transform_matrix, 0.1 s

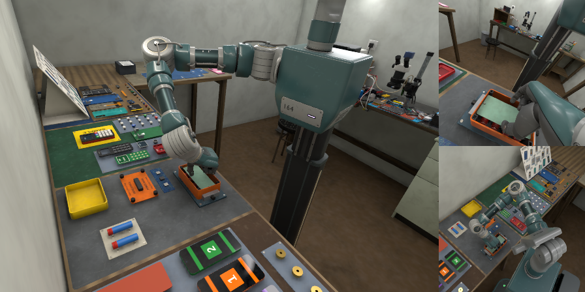R 312 -183 65, -9 -28 -96, -98 21 3, 26, tips 15 18 124, 16 76 125, 6 43 75, -10 40 67, -21 39 60. Base. Camera 792 326 591, -64 -57 -52, -70 71 8
matrix: -0.191 -0.977 -0.091 0.312 -0.937 0.209 -0.282 -0.183 0.294 0.032 -0.955 0.065; gripper: 0.026; thumb: 0.015 0.018 0.124; index: 0.016 0.076 0.125; middle: 0.006 0.043 0.075; ring: -0.010 0.040 0.067; little: -0.021 0.039 0.060
base: 0.000 0.000 0.000

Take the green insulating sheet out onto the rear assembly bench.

matrix: -0.191 -0.977 -0.091 0.313 -0.937 0.209 -0.281 -0.183 0.294 0.031 -0.955 0.059; gripper: 0.027; index: 0.015 0.075 0.125; middle: 0.006 0.043 0.074; ring: -0.010 0.040 0.066
